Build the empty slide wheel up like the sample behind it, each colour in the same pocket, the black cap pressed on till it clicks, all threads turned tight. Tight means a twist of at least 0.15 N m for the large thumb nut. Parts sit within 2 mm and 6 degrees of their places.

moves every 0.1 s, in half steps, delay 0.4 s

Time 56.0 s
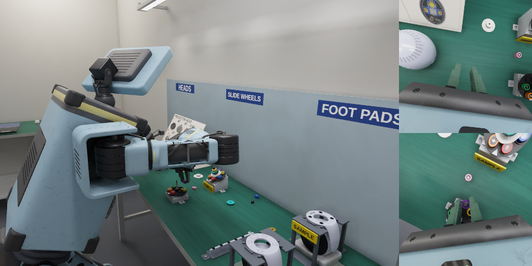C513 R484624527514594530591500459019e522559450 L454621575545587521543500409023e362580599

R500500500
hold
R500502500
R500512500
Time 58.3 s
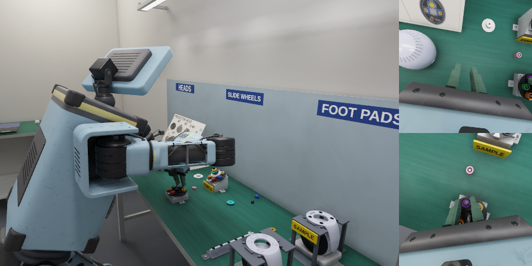C513 R483626527517594530587500450023e522560451 L454621575545586521543500409023e362580599

R603488485510504492500
R603494485510504492500
R603498485512506492500e508502442
R603502485512506492500e505502448
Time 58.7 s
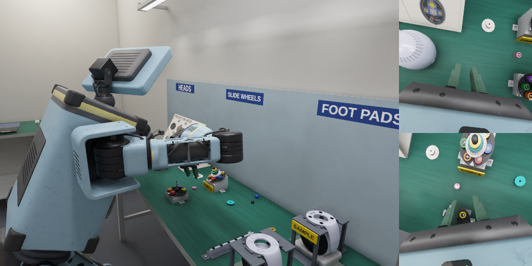C513 R501616524523590537585501447034e527556436 L454621575545586521542500409023e362580599

R603504487510506492500
R601510486510506492500
R601514488512506490500
R600518490512504490500
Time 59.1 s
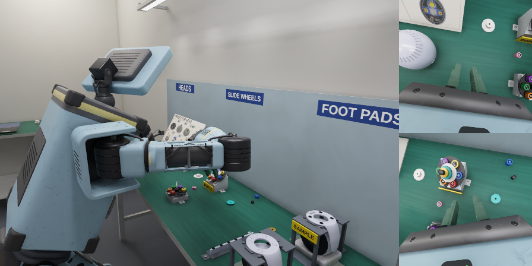C513 R524615521530585543582500443034e529556423 L454621575545586521542500409023e362579599

R598526492510504492500e499518484
R593536497510506492500e500520500
R581544503510506492500
R556544508508504493500
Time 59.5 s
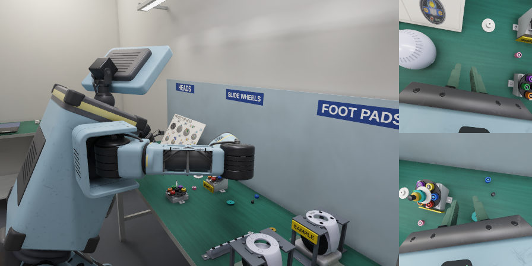C513 R546617519537579549580500440034e529560416 L454621575545587521543500409023e362579599

R531536508505502495500
R511522506
R502506502502500498500
hold
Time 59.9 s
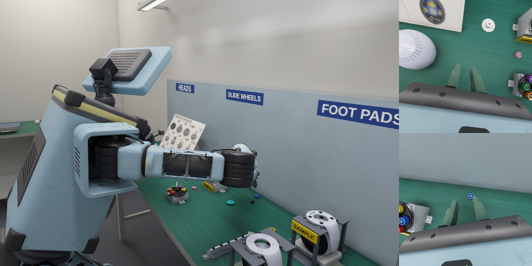C513 R565626518543573553578500437034e528566417 L455621575545586521542500409023e362580599

hold
R504522509
R510542519498502500500
R511544517
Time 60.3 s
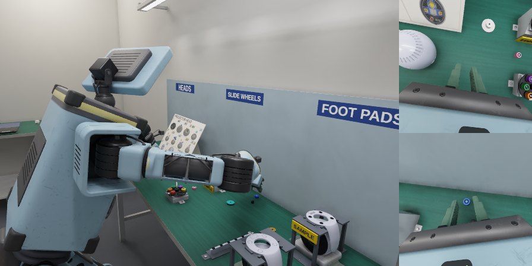C513 R568629519545571554577500437034e528568418 L454621575545586521543500409023e362580599

R506532509500500500500
R502516502
hold
R500500500
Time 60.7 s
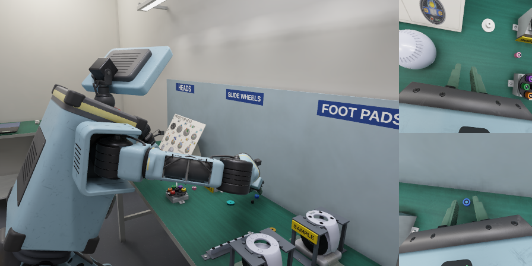C513 R569635522545572553577500436034e527572422 L454621575545587521543500410023e362580599

R500500500500500500480
hold
R500500500
hold
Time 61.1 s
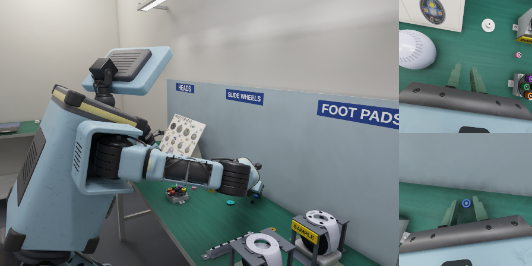C513 R570638522545571554577500436034e527574423 L454621575545586521543500409023e362580599

hold
R500500500500500500493
R500500500500500500504
hold
hold
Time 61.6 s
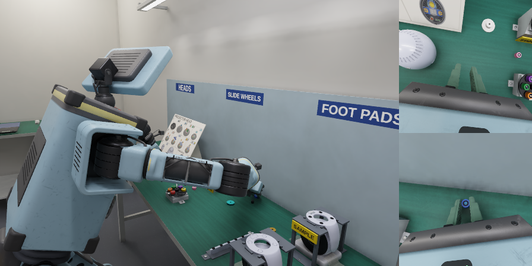C513 R570638522545571554577500436019e527574423 L454621575545586521543500409023e362580599

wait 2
R494484499500496500500e503482495
R484468499500490500500
R455462499500480500500
R425470497500470502500
R411474494500464502500
R406480493500462502500e503476466
R404486492500464502500e502476472
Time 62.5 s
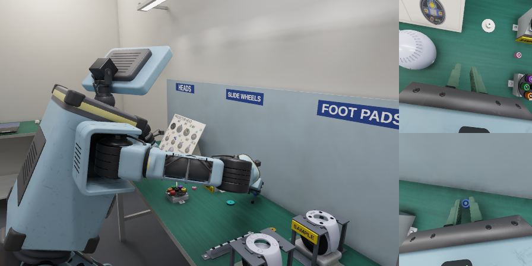C513 R565633522541571557582500443019e528569420 L454621575545587521543500409023e362580599

R405486494500464500500e501478478
R405486494500462500500
R404490490500462502500
R404488490502462502500
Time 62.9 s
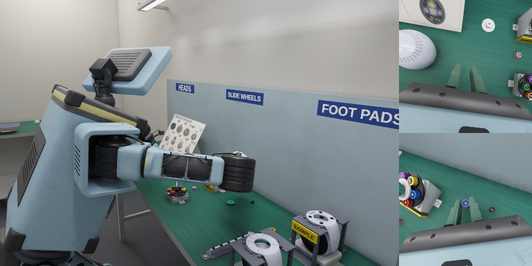C513 R545628521523572566594500467019e528565412 L454621575545587521542500409023e362580599

R402490490500462502500e501480496
R404490490500464500500e501476504
R404492490500464500500e501482506
R404494490500462502500e501484513
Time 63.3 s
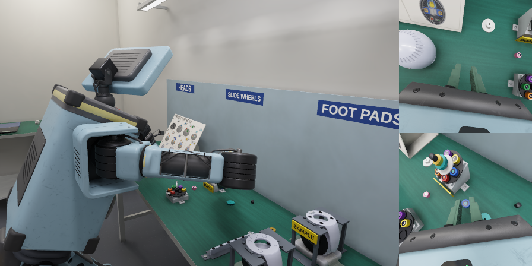C513 R524625519503571570600500495019e528561408 L454621575545586521542500409023e362580599

R404496488500464502500e501488516
R404498488500464502500e502490521
R408500489500464500500e503490525
R428510491500472500500e501500527
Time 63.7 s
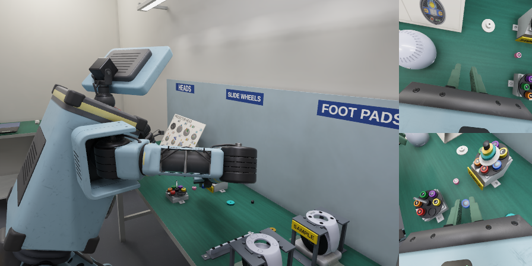C513 R502623516484571568597500523019e529557409 L454621575545586521543500409023e362580599

R452510494500482500500
R477508495500490502500
hold
R502500500
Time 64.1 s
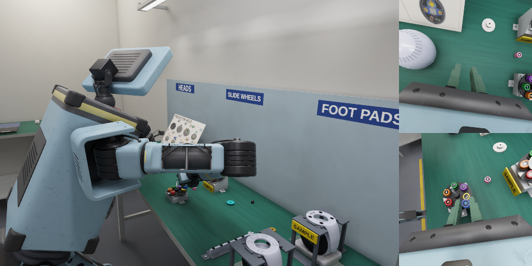C513 R483624514467571562589500546019e529556414 L454621575545586521543500409023e362580599

hold
R502502500
R502512500
R502520500
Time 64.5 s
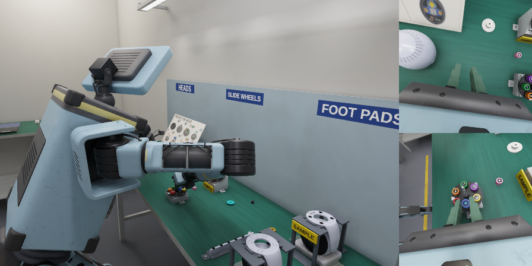C513 R480625513464571560586501550019e529556415 L454621575545587521543500409023e362579599

R502522500
R500518500
R500512500
R500508500
hold
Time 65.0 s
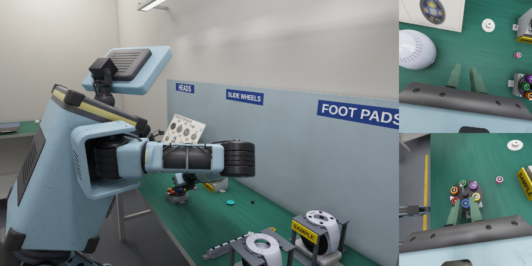C513 R481628513464571560586501550019e529558416 L454621575545586521543500409023e362579599

R500502500
hold
hold
R500502500500500500510
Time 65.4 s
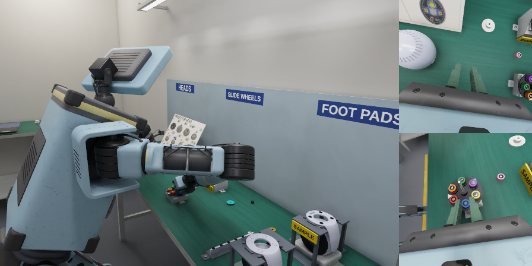C513 R481630513464571561586501550019e529560416 L454621575545586521542500409023e362579599

R500502500500500500504
R500492500
R500470502
R504446509498508498500e500468500
R510424522496520497500e502458502
R515422544496528499519e499460522
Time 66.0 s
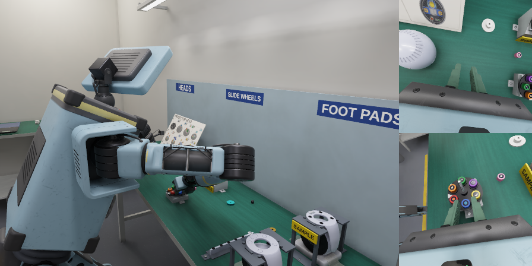C513 R481630513464571561586501550023e529560416 L454621575545587521543500409023e362580599

R522442570496530499500
R526468591495530497500
R529490598494530499500e490498588
R529504598496530499500e483504592
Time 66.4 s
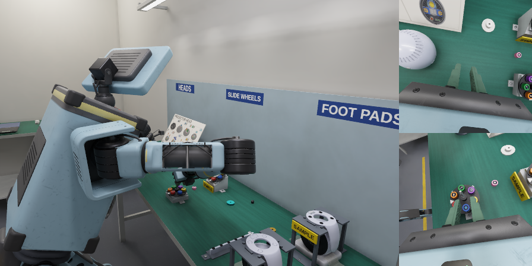C513 R482617517471572563591501541023e529552418 L454621575545586521542500409023e362580599

R529516598496530497500e476512595
R529524598494532499500
R529528596494532499500
R529534594496530499500
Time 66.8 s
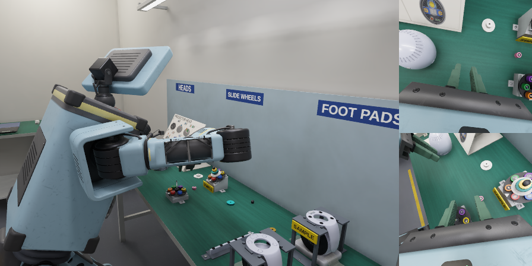C513 R488611536486575564598501520042e526551436 L454621575545587521543500410023e362580599

R528536592496530499500e453526586
R527540587494530499500e443526588
R527544587494530499500e433534586
R522542572496526499500
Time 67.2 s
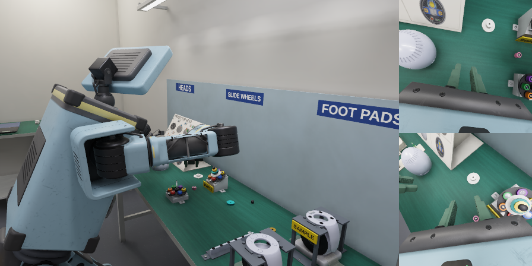C513 R494616558502578562600501496042e519556456 L454621575545587521543500410023e362579599

R515540546498520500500
R511526525500512500500
R504514509
hold
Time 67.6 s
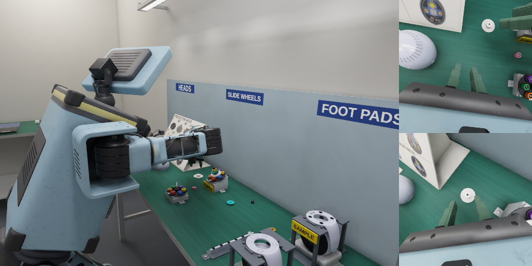C513 R500625577515581557596501474042e505563475 L454621575545586521543500410023e362580599

hold
R502524498
R503544496498502500500
R501544496
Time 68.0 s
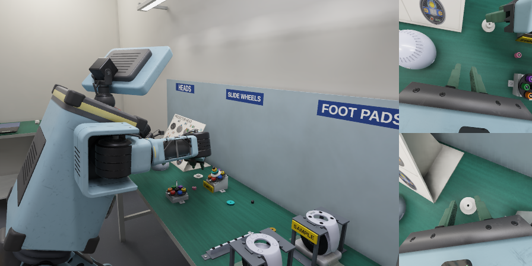C513 R501630582519581555594501467042e501565478 L455621575545586521542500409023e362580599

R500532498
R500518500
hold
hold
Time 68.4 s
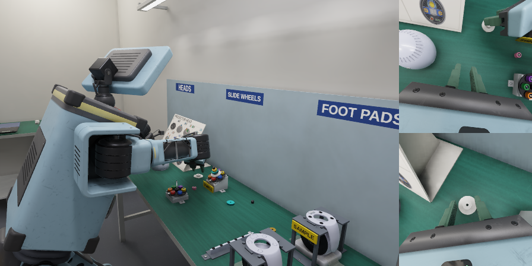C513 R502636582519582554594500466042e500570479 L454621575545587521543500409023e362580599

R500500500500500500476
hold
hold
hold
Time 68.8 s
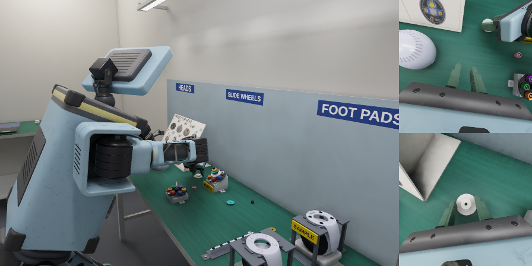C513 R502639582520582554594500466042e499571479 L454621575545586521543500409023e362580599

hold
R500500500500500500493
R500500500500500500504
hold
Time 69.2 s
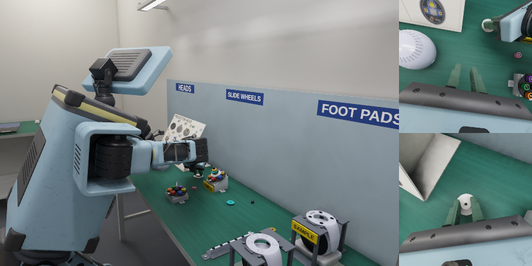C513 R502639582520582554594500466023e499571479 L454621575545586521543500409023e362580599

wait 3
R498482500
R497462493500498500500
R491446474500496500500
R484438452500494500500
R475444432500494500500e554446446
R470454420500494502500e551450441
R467464413500494502500e545458440
R467470411500494502500
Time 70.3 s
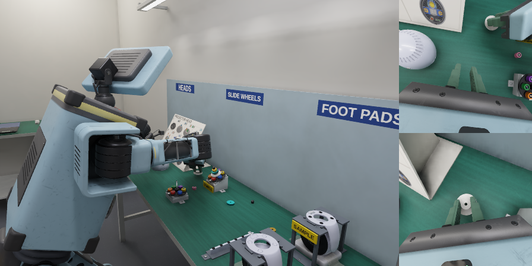C513 R500630578519581555595500468023e506563474 L454621575545586521542500409023e362580599

R468476410500494500500
R466478409498494500500
R466480409498494502500
R466482409500494502500e525480440
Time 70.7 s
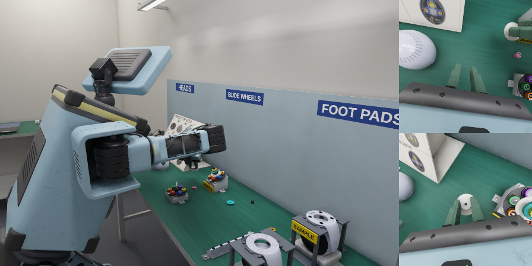C513 R494620560516581556596500472023e517554460 L454621575545586521542500409023e362579599

R466486407500494500500e520480445
R464488407498494500500e517486446
R464492409498494502500e515492448
R467496413500494502500
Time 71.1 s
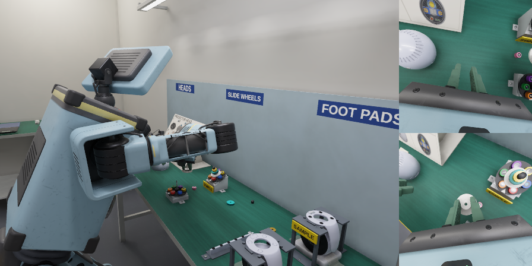C513 R486615540513581557597501476023e523550447 L454621575545586521542500409023e362579599

R475508432
R484510458500496500500
R492508482
R497504495
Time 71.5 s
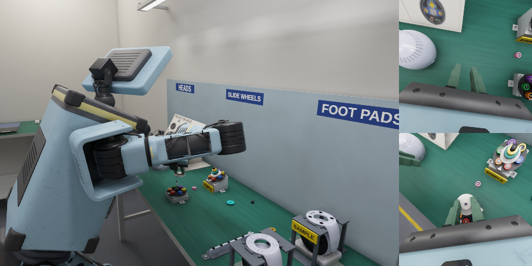C513 R479612520511581557598501481023e526548435 L454621575545586521542500409023e362580599

hold
hold
R505504517
R507506534
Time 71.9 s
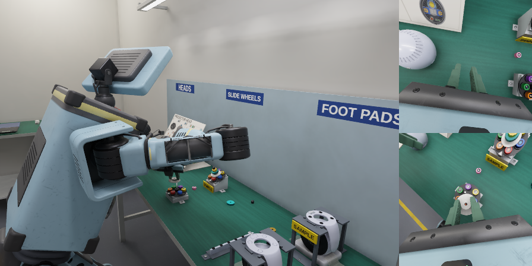C513 R476614512509581558599501483023e527550432 L454621575545586521543500409023e362580599

R508508540498500500500e494496529
R507508536e492498529
R504510521e497502516
R503512507
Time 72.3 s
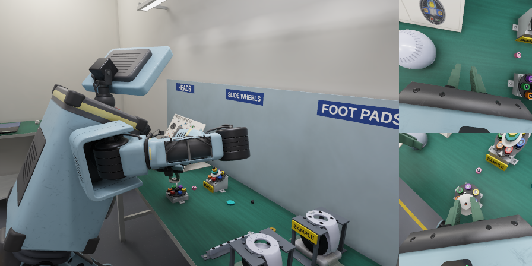C513 R476615514509581558599501483023e527551434 L454621575545586521543500409023e362580599

R500510500
R500510498
R500510498
R500508500
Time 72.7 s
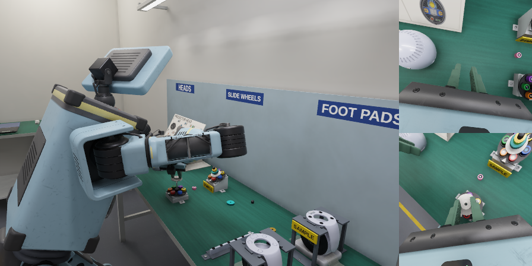C513 R478617520509582557599500483023e526551438 L454621575545587521543500409023e362580599

hold
R500502500
hold
hold
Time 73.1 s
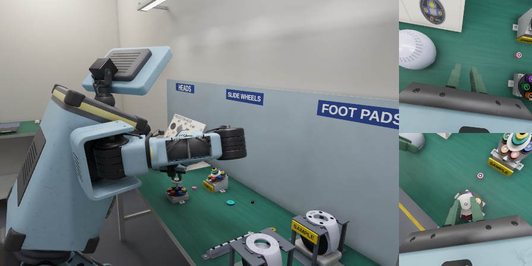C513 R478619520509582557599500483023e526553438 L454621575545586521542500409023e362580599

R500516500
R500532500
R500538500
R500534498e500522502
R500522498e500510502
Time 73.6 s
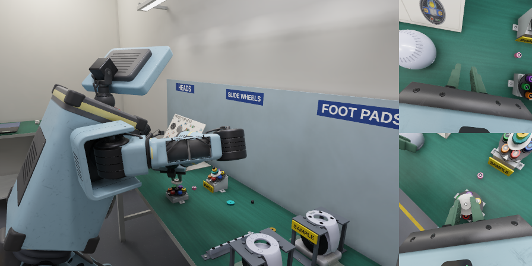C513 R478619520509582557599500483023e526554438 L454621575545586521543500409023e362580599

R500512500
hold
hold
R500502500500500500510
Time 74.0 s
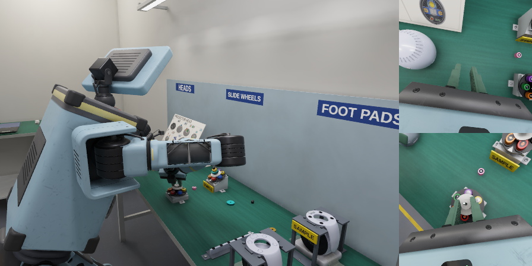C513 R478627520509582557599500483023e526559439 L454621575545587521543500409023e362580599

hold
R500502500
hold
R500498500
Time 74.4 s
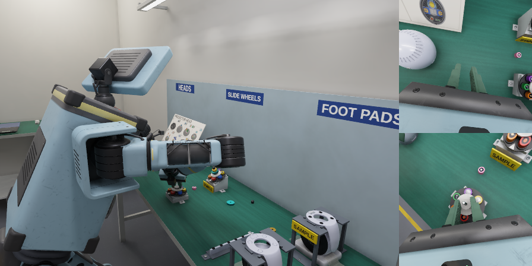C513 R478628520510581557599500483023e526560439 L454621575545586521543500409023e362580599

R500480500
R505456503498502500500
R523434509498506500500e502440492
R543424517496510501518
R571440521496510501500
